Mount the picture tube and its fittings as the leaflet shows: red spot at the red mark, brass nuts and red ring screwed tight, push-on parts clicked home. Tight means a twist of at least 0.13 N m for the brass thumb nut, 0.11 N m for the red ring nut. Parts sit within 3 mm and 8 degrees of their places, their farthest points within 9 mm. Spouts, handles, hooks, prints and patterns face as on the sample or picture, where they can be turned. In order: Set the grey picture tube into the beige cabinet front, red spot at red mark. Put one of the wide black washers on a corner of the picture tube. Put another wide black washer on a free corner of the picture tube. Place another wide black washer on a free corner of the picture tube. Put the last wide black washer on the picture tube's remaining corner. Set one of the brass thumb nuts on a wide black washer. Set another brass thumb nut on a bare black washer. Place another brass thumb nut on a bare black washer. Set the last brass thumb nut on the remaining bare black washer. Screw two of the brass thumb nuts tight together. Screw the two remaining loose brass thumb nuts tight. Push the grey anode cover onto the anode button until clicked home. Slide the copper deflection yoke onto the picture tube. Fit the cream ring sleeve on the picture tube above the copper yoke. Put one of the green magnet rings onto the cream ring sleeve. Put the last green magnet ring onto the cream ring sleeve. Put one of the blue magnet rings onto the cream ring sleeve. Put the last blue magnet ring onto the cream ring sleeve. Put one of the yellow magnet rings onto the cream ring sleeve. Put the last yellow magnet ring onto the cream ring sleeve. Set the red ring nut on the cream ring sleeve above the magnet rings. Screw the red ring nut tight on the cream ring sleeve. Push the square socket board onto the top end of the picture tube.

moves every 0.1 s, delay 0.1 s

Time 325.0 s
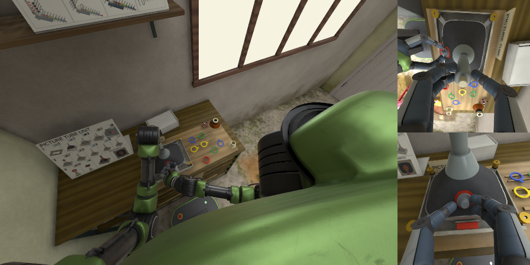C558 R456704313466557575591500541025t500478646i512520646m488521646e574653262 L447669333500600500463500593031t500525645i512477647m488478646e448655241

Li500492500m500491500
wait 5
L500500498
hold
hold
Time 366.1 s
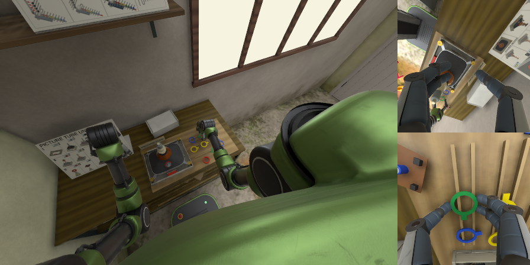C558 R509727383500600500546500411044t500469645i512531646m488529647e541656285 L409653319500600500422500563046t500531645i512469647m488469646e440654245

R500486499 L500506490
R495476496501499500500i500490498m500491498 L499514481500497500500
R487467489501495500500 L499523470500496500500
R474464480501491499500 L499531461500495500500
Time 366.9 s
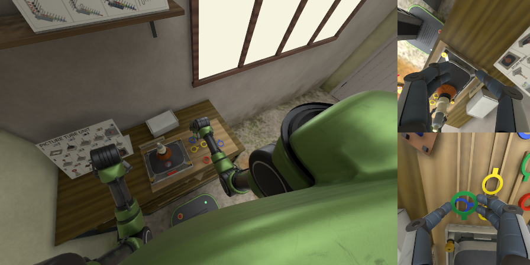C558 R496712374502600502559500419042t500470645i512531646m488529647e541657280 L408667302500600500417500556046t500531645i512469647m488469646e445657225

R466484476501487499500 L499541449500491500500
R478490484 L499540451500491500500
R489494491500495500500 L500537454500491500500
L500530461500492500500
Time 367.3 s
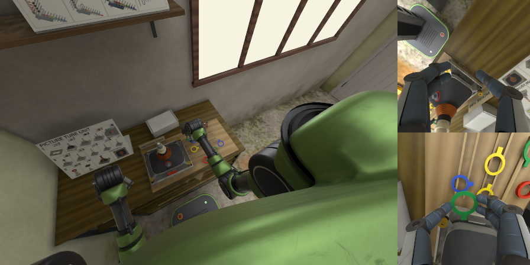C558 R486707367503600503569500428042t500470645i512531646m488529647e540657278 L407680286501600500412500548046t500531645i512469647m488469646e453656205

L500523470500494500500
L500515481500496500500
L500508490
hold
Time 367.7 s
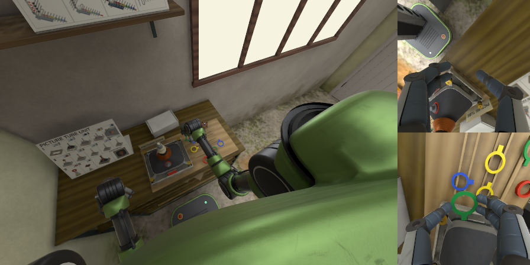C558 R485707367503600503571500429042t500470645i512531646m488529647e540657279 L407688277501600500409501542046t500531645i512469647m488469646e460653194

hold
hold
B500499500
B500492500
B500478500
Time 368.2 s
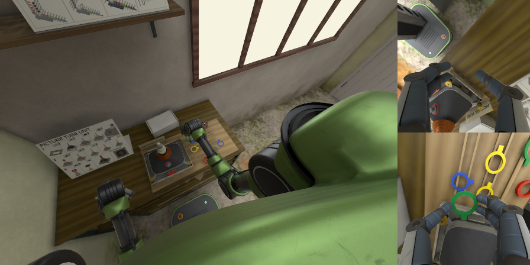C558 R485707367504600503571500429042t500470645i512531646m488529647e541657279 L407688276501600500409501541046t500531645i512469647m488469646e461653194

B499463500
B499451500
L507497502 B499445500
B499444500
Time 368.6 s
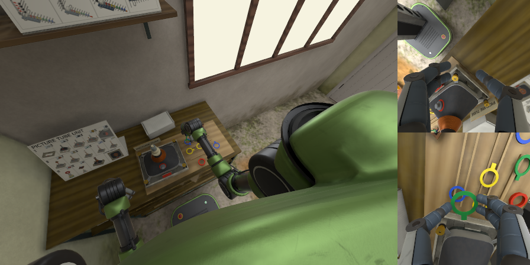C558 R487707367504600503570500429042t500470645i512531646m488529647e543657279 L409688277501600501409501541046t500531645i512469647m488469646e462653194

B499450500
B499460500
B499475500
hold
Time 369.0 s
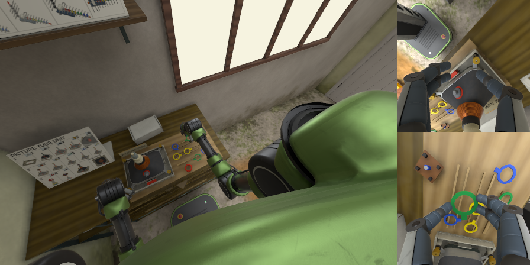C559 R484707366503600503570500429042t500470645i512531646m488529647e538657278 L406687276500600500409500541046t500531645i512469647m488469646e459653193

hold
hold
L499500499500500500500
hold
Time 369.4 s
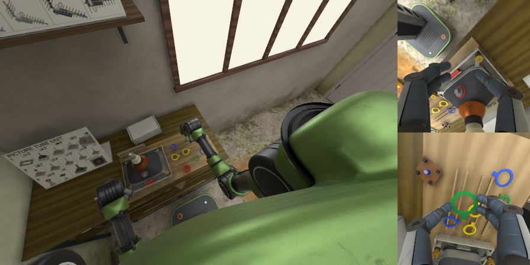C558 R485707367504600503571500429042t500470645i512531646m488529647e541657279 L407688276501600500409501541046t500531645i512469647m488469646e461653194

hold
hold
hold
hold
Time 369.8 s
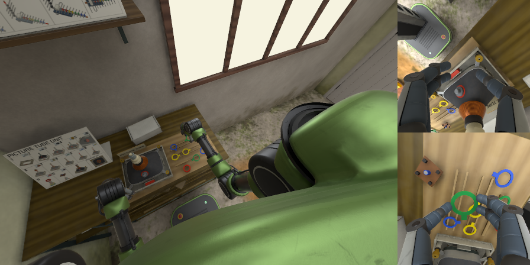C558 R485707367503600503570500429042t500470645i512531646m488529647e539657278 L407688276500600500409500541046t500531645i512469647m488469646e459653193

hold
hold
hold
hold
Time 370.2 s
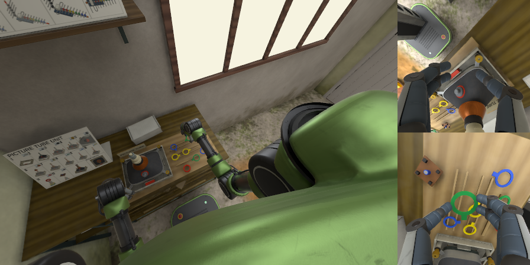C558 R485707367504600503570500429042t500470645i512531646m488529647e540657279 L407688276501600500409500541046t500531645i512469647m488469646e460653194

R495495495500498500500
R488489490501495500500
R476480482501491499500
R467473475501487499500
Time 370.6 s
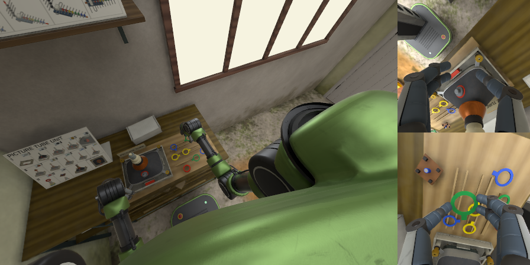C558 R483705365503600504573500431042t500470645i512531646m488529647e540657278 L407688276501600500409500541046t500531645i512469647m488469646e460653194

R460467469501484499500
R456463466502482499500
R454462465502481499500
R453461465502481499500
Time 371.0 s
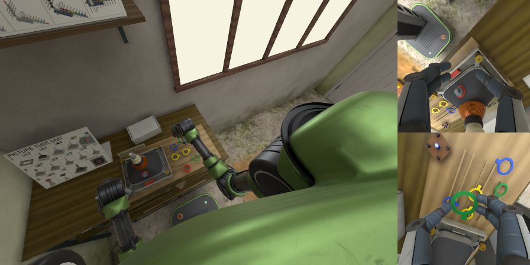C558 R472696357504600506582500443042t500470645i512531646m488529647e538657278 L407688276501600500409500541046t500531645i512469647m488469646e460653194

R452461464502481499500
R452460464502481499500
R453460464502481500500
R453461464502482500500
